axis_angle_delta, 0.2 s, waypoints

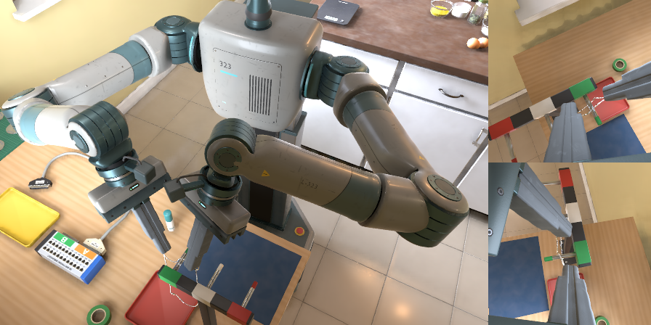R 620 32 432, 16 37 -91, 91 -41 0, 0. L 628 103 434, 37 -16 -91, -40 -92 0, 0. Camera 875 309 1091, -59 -25 -77, -39 92 0

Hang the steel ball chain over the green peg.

right position: 0.0 0.0 0.1; gripper: 2.0
left position: 0.0 0.0 0.0; rotation: 0.01 0.01 1.00 0.9; gripper: 2.0
